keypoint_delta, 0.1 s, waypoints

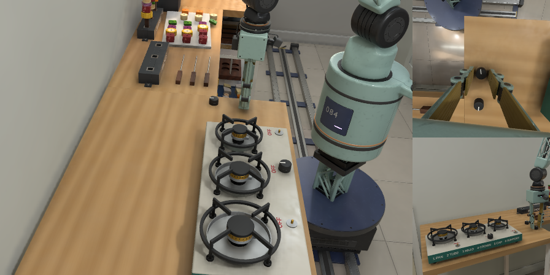R 176 711 1209, 0 100 0, -14 0 -99, 42. Base. Camera 743, 4 59 81, 100 -7 0

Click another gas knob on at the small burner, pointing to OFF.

R500500500497499479503499521 B500500500
